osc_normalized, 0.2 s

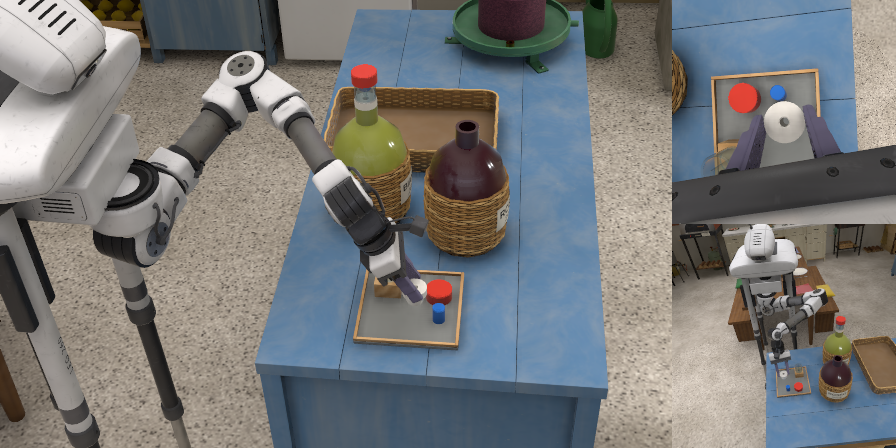R 711 74 969, 45 10 -89, 20 -98 -1, 42. Base. Camera 904 -1143 2167, -20 74 -65, 98 19 -7

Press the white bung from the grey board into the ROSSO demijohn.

[-0.050, 0.117, 0.266, -0.004, 0.000, 0.159, 0.38, 0.000, 0.000, 0.000]
